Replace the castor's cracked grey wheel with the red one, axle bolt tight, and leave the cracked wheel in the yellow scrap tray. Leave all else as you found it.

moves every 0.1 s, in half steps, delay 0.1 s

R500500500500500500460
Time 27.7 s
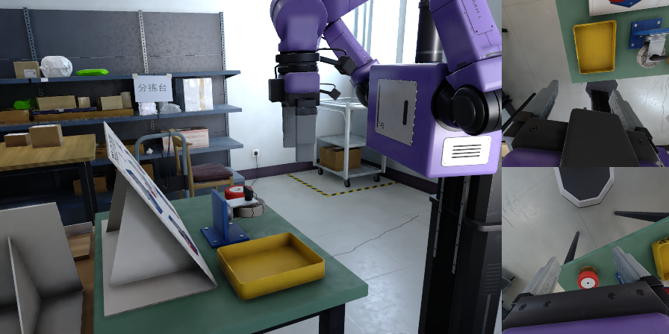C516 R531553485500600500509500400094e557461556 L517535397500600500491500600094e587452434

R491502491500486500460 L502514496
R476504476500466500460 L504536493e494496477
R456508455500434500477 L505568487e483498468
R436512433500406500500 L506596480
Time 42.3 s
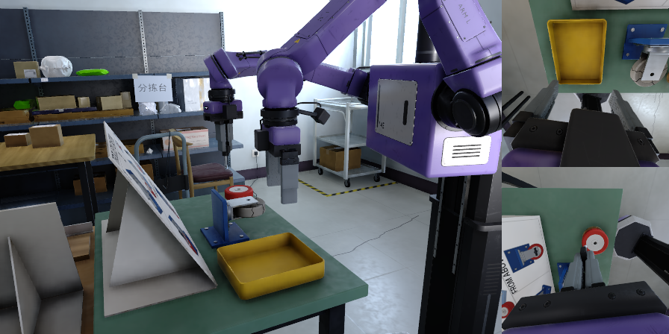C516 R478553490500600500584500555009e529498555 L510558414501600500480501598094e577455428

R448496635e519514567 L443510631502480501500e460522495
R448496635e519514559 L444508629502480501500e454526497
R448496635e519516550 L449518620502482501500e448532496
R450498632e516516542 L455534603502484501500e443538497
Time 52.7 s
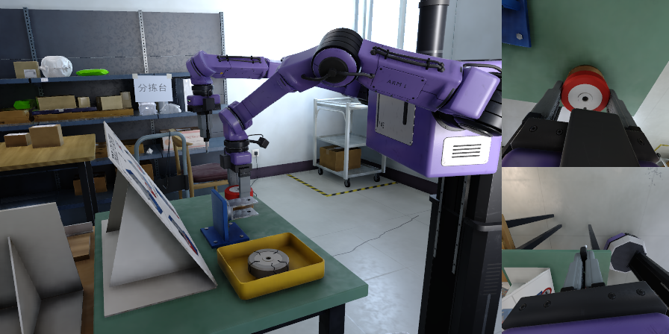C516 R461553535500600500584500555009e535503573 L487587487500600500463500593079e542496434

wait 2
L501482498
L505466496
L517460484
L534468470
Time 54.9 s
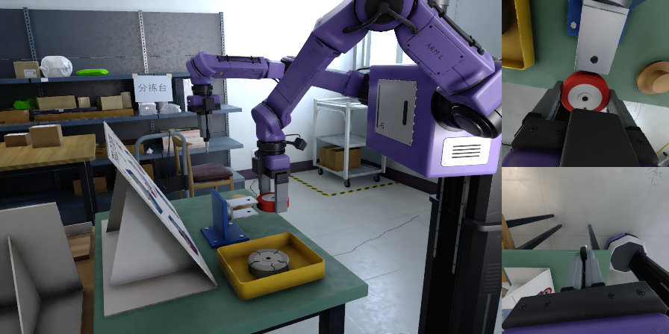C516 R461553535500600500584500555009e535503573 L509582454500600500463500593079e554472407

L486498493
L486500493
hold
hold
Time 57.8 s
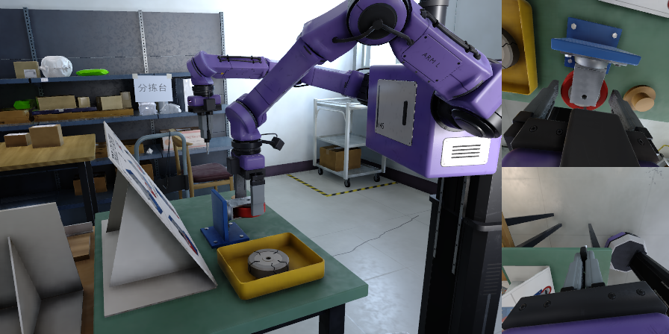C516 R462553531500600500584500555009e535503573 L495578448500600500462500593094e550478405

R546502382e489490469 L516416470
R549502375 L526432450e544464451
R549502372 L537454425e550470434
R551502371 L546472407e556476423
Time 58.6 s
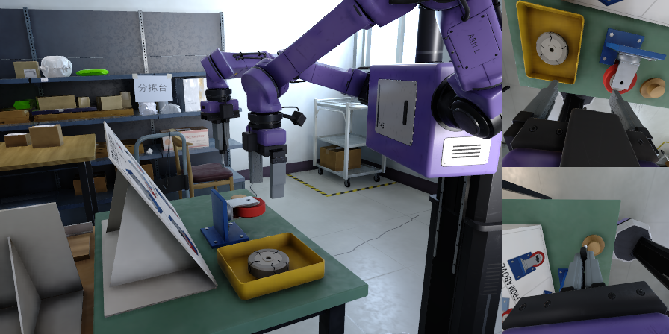C516 R478554490500600500584500555009e530499558 L505562426499600501462499592094e567467387

R550502373 L561486383e586504421
R550502373 L560486385e590510423
R550502373 L560486385e592516428
R549502376 L556486392e588520435
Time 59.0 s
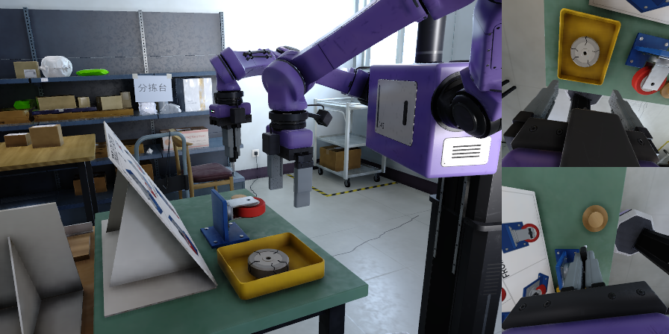C516 R486554469500600500584500555009e528497544 L515559407499600501462499593094e581467373

R544508390 L548490408e575520451
R536514408 L536492431e556518466
R526528437 L519496458
R515536463
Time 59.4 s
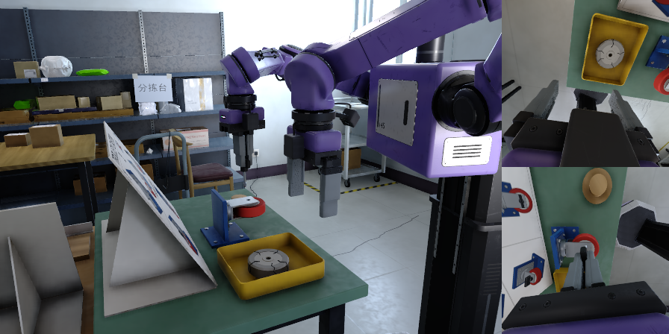C516 R493555451500600501584499555009e528497529 L523557392499600501462499593094e595471363

R507530483 L503500495
hold
R501506498
hold
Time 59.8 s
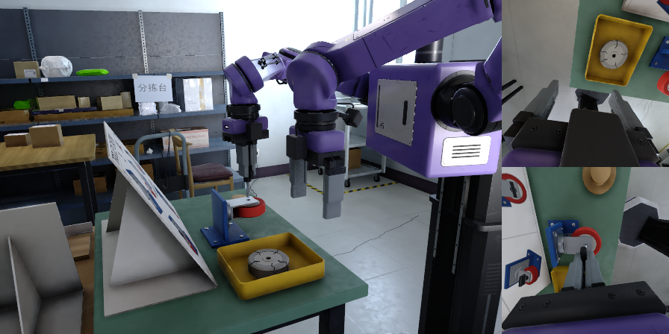C516 R494560448500600500584500555009e528499524 L523557391500600500462499593094e597472362

hold
hold
R500502500
R500504500
R500508500
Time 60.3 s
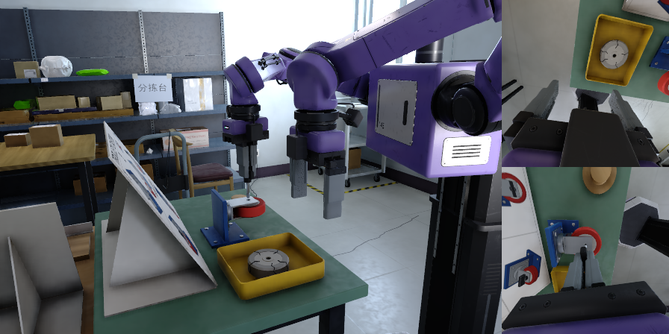C516 R494560448500600500584500555009e528499524 L523557391500600500462500593094e597471362

R500512500
R500514500
R500514500
R502514501
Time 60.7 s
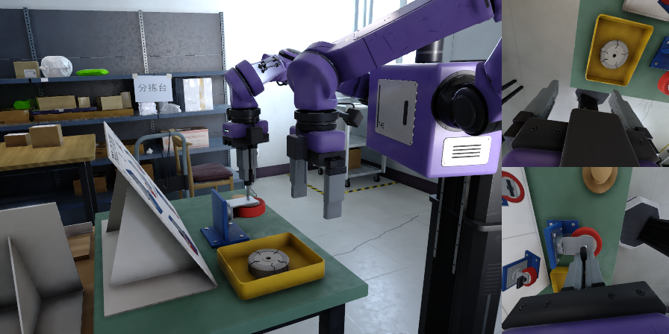C516 R494562448500600500584500555009e528500524 L523557391500600500462500593094e597471362

R502512501
R502510501
hold
hold
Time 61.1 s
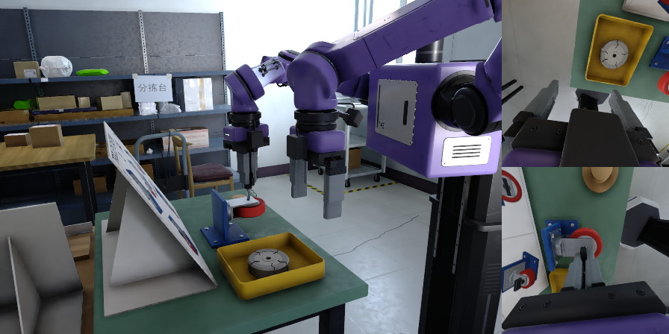C516 R495564448500600500584500555009e528501524 L523557391500600500462500593094e597471362

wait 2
R500510500
R500520500
R500528500
R500528500
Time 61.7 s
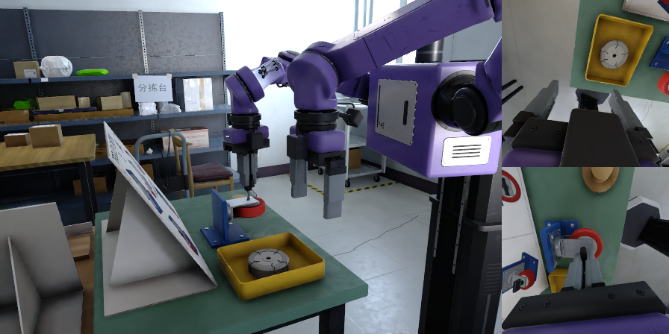C516 R495566448500600500584500555009e528501524 L523557391500600500462500593094e597471362

R500524500
R500520500
hold
hold
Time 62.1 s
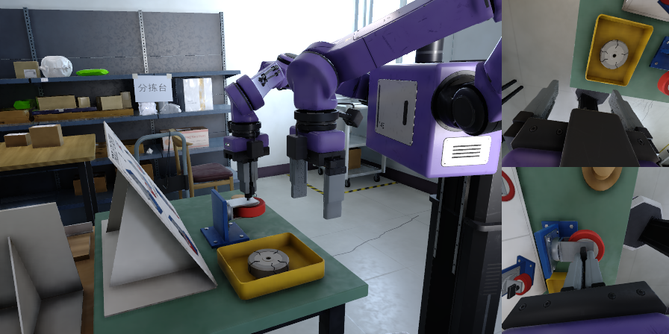C516 R494570448500600500584500555009e527503524 L523557391500600500462500593094e597471362

hold
R500504500500546500500e502494501
R500504500500592500500
R500502500500630500500e510470489
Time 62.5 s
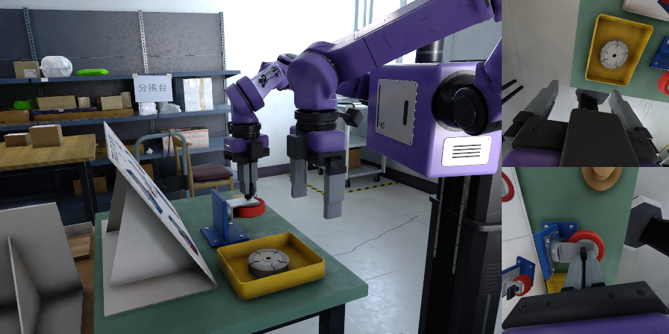C516 R494570448500600500586500551009e527503524 L523557391500600500462500593094e597471362

R500502500500638500500
R500502500500624500500
R502502501500598500537
R502502501500560500500
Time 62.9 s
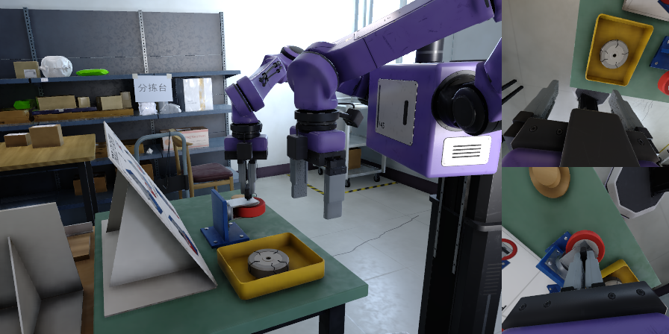C516 R494570448500600500598500481009e529498522 L523557391500600500462500593094e597471362

R500500500500530500500
hold
R504498502
R517498515500494500500e496496525
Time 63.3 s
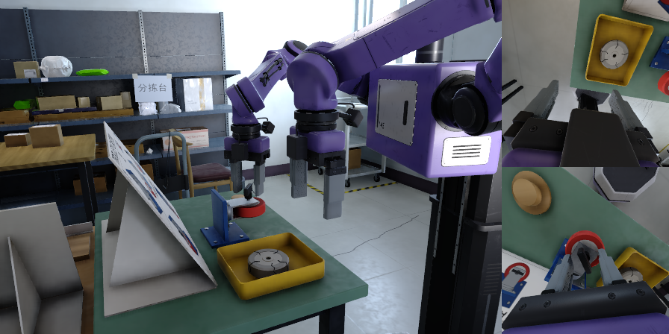C516 R495571448500600500590500455046e531495521 L523557391500600500462500593094e597471362

R533500531500488500500
R549500537500480500500
R554500530500476500500
R553500507500474500500
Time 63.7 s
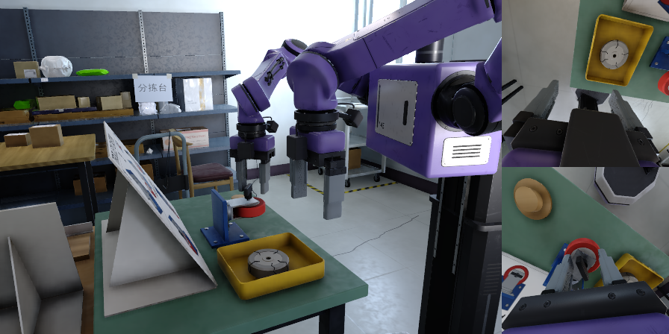C516 R499571451500600500592500460046e530493526 L523557391500600500462499593094e597471362

R546500481500474500500
R530500455501474498500
R512500438501474498500
R491500435501474498500e499536441
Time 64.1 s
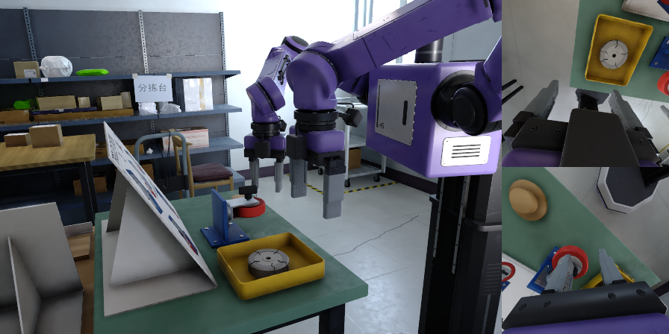C516 R506571451499600500597501474046e531491527 L523557391500600500462500593094e597471362

R473500439498474499500
R459500463500474500500
R451500490499474502500
R453500525499474502500
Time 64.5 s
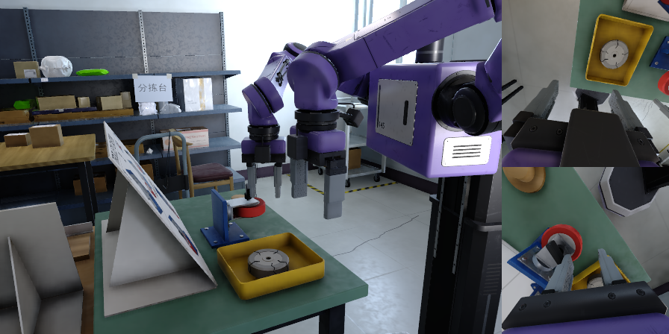C516 R503571441500600500599500489045e531497518 L523557391500600500462500593094e597471362

R458500550499476502500
R474500572499476502500
R489500582500474500500e486494583
R511500578500474500500e489492582
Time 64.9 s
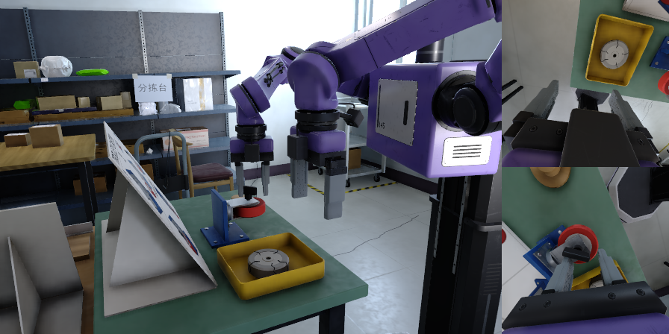C516 R497571446500600500600500503046e529499522 L523557390500600500462499592094e597471362

R529500560500474500500e493494569
R545500530500476500500
R550500499500474500500
R548500469501474498500
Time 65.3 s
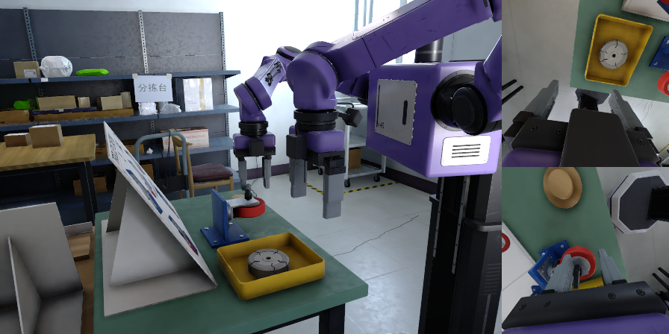C516 R499571457499600499598501518046e528497534 L523557391500600500462500593094e597471362

R538500448501474498500
R522500437501474498500
R505500435500474500500e501524442
R481500450500474500500
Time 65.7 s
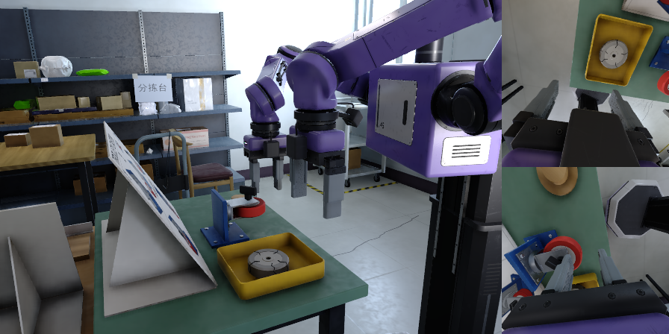C516 R506571451500600500595500532045e528497530 L523557391500600500462500593094e596471362

R460500473500476500500
R444502503500476500500
R438502528499474502500
R443502554499474502500
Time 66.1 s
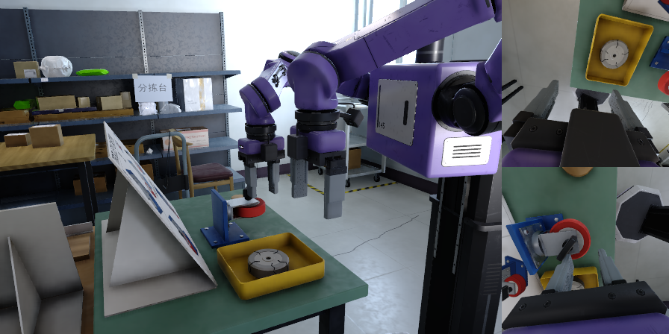C516 R502571445501600500589499546045e528502523 L523557391500600500462500593094e597471362

R455500569499474502500e488510562
R478500572500474500500e491506570
R502500566500476500500e494500567
R526500545500476500500e497496553
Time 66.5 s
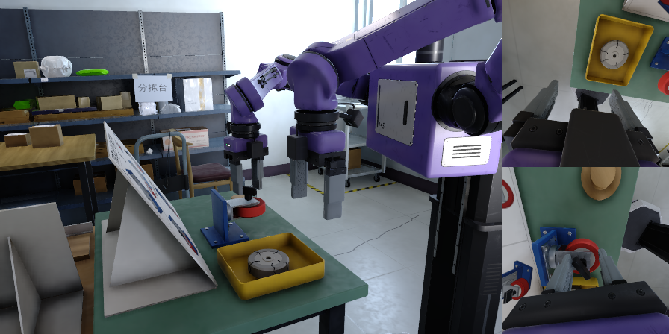C516 R494571454500600500581500559046e526504531 L523557391500600500462499593094e597471362

R545500521502476501500e499498536
R556500493502474501500e502494510
R559500470500474500500e501496485
R547500452500474500500e501502464
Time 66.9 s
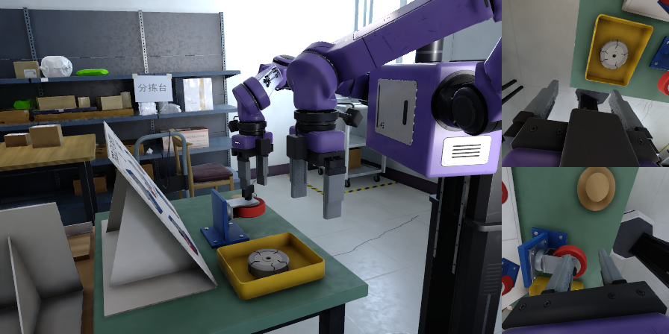C516 R499571459500600500572500569046e526504538 L523557391500600500462500593094e597471362

R532500442501474498500
R504500445501474498500
R475500458500474500500
R448500478500474500500
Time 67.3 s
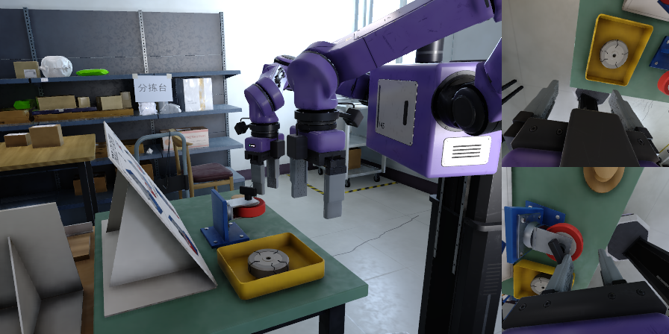C516 R505571451500600500561500579045e526504531 L523557391500600500462500593094e597472362

R433500499499474502500
R427500523499474502500
R429500542497476501500e492524523
R446500555499476502500e491520538
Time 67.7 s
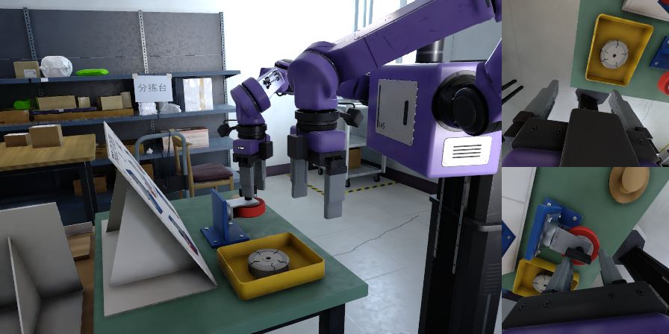C516 R496571449500600500548500588045e526507527 L524557391499600500462499593094e597472362

R471500559500476500500
R505500550500474500500
R532500537500474500500
R554500517500474500500
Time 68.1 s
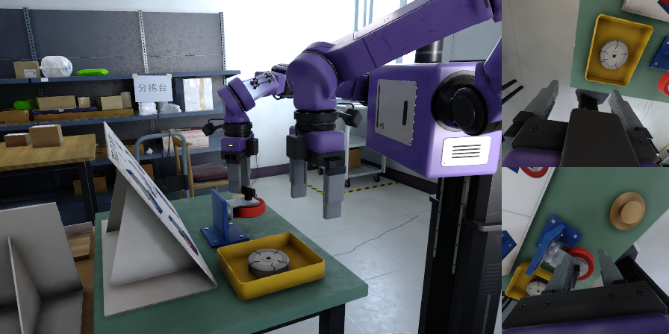C516 R490571458500600500535500594046e525510534 L523557391500600500462499593094e597472362

R566500498500474500500
R565500480500474500500
R553500462500474500500e499504479
R524500454500474500500e499514463
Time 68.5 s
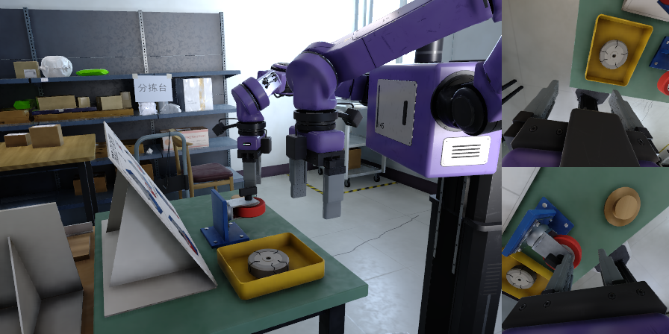C516 R499571459500600500521500598046e525509539 L523557391500600500462500593094e597472362

R495500450501474498500
R464502456501474498500
R441500467500474500500
R434500484499478502500
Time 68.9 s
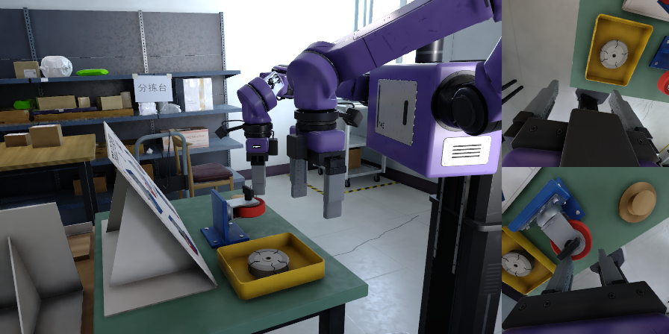C516 R500571452500600500506500600045e525511532 L523557391500600500462500593094e597471362

R443500497499482502500
R477502497
R512500490e500506496
R525500486
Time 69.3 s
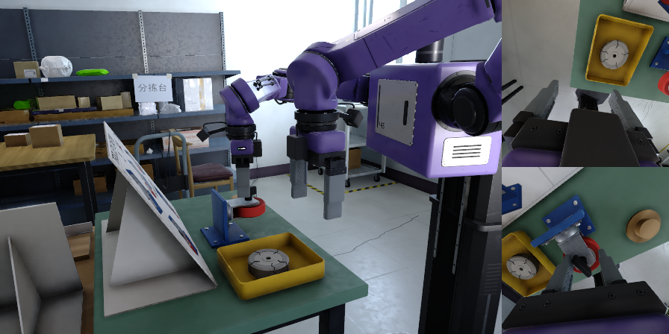C516 R491571450500600500495500600046e525513526 L523557391500600500462500593094e597471362

hold
R506500497500500500500
hold
hold
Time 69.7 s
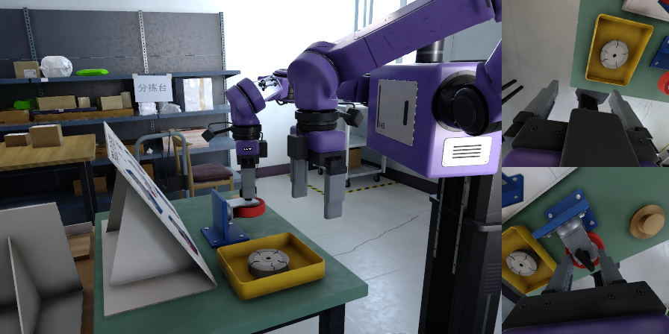C516 R494571448499600500494500600046e525513526 L523557391500600500462499593094e597472362

hold
R502498501500500500460
R501500498500500500460
R500500500500500500472
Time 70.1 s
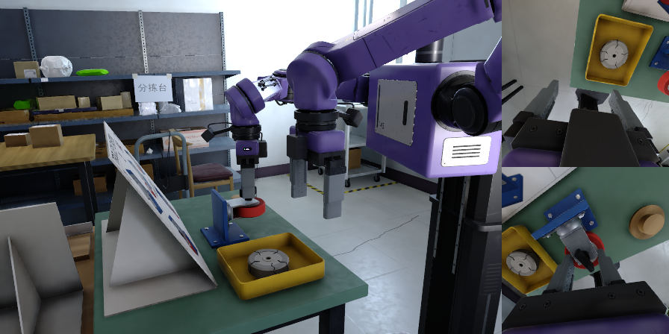C516 R494571448500600500494500600028e525513526 L523557391500600500462500593094e597472362

hold
R500500500500524500500
R500500500500568500500
R500500500500610500500e505468498
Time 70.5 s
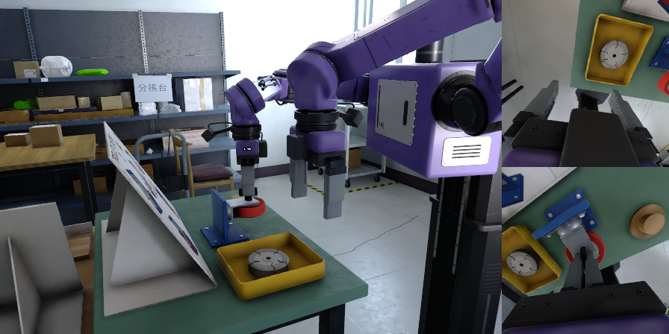C516 R494571448500600500496500600009e525513526 L523557391500600500462500593094e597472362

R500500500500636500500
R500500500500630500500e506468497
R500500500500612500500
R499500502498590499500
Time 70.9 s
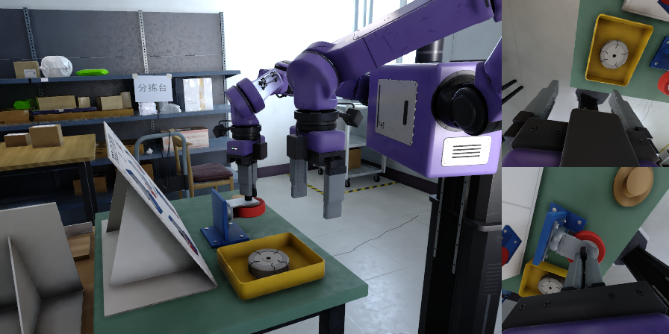C516 R494571448500600500559500581009e526507525 L523557391500600500462500593094e596471362

R499500502500580500500
R499500502500562500500
R500500500500540500500
hold
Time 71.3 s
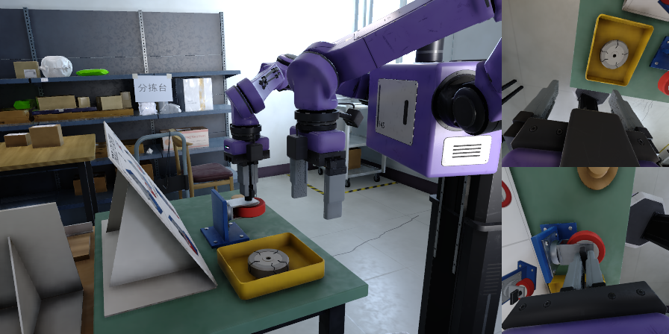C516 R494571448500600500589500546011e527503524 L523557391500600500462500593094e596471362

hold
hold
hold
R499500502500508500531
hold
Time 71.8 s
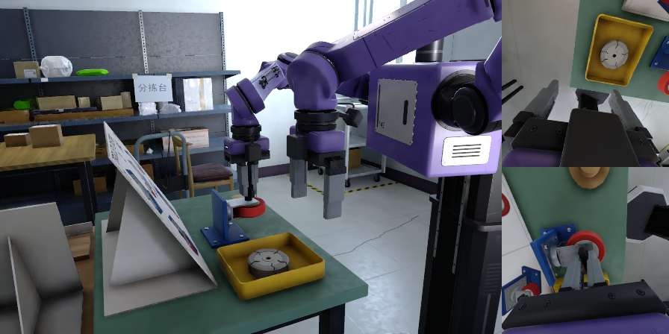C516 R494571448500600500592500540012e528503524 L523557391500600500462500593094e596471362

hold
hold
R502488501e500500504
R503468499
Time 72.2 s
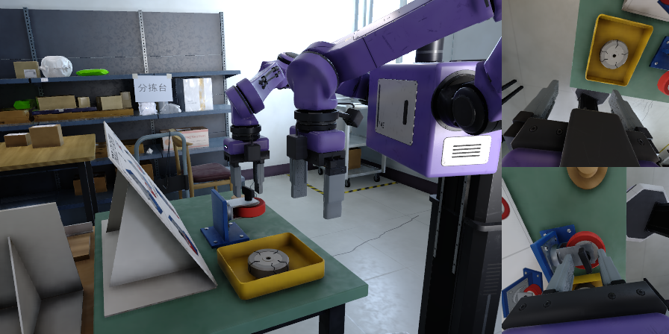C516 R494571448500600500593500537043e528502524 L523557391500600500462500593094e596471362

R501444503
R502422505 L500498500
R504418522500500500540
R509426543500500500540e506460548
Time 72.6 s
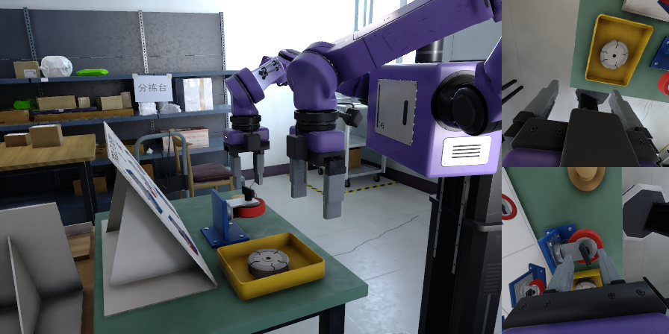C516 R494564448500600500593500537043e528499525 L523557391500600500462500593094e597471362

R512440572500500500539e503466576
R515454593
R514464598
R514474586
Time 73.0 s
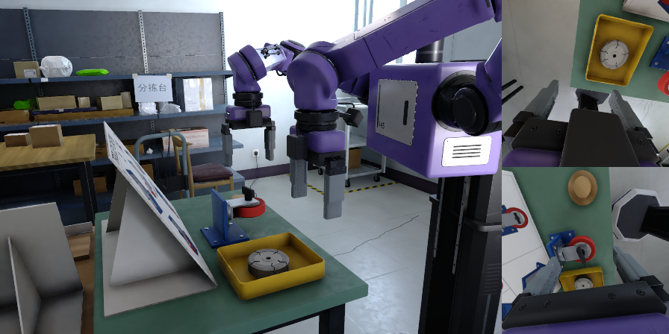C516 R496553458499600500593501537094e529493535 L523557390500600500462499593094e597471362

R512484560
R506492532
hold
hold
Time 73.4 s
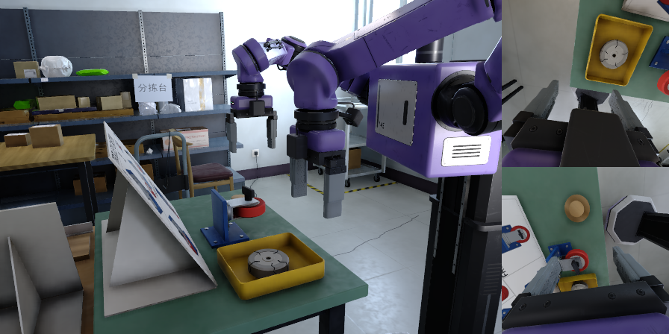C516 R498549469499600500593501537094e531489547 L523557391500600500462500593094e597471362

hold
hold
hold
hold
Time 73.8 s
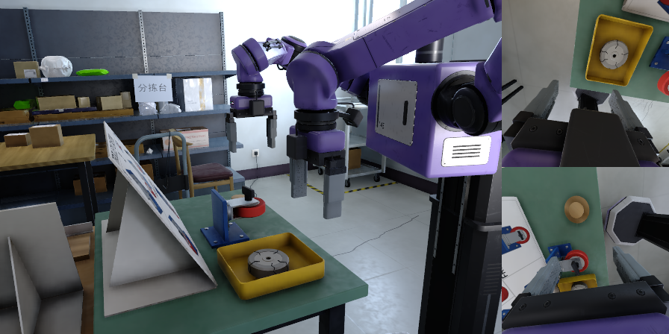C516 R498549470499600500593500537094e531489547 L523557391500600500462500593094e597471362

hold
hold
hold
hold
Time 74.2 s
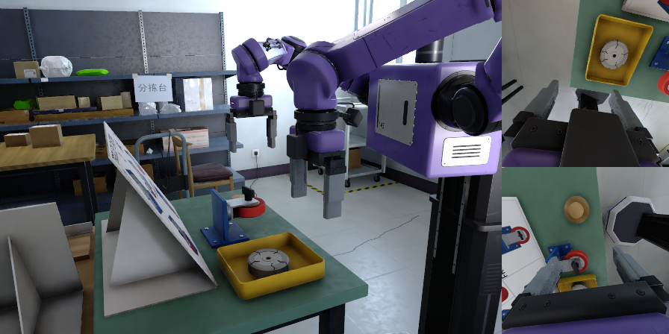C516 R498549470499600500593500537094e531489547 L523557391500600500462500593094e597471362

hold
hold
hold
hold
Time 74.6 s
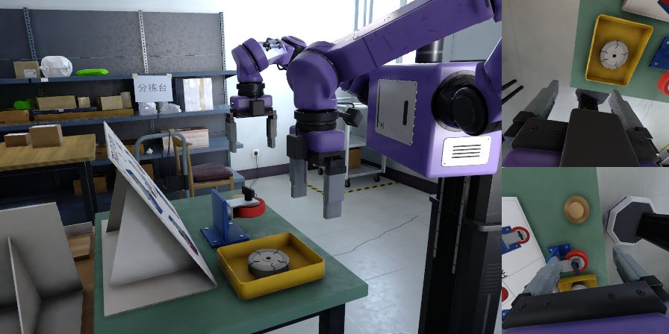C516 R498549470499600500593500537094e531489547 L523557391500600500462500593094e597471362

done
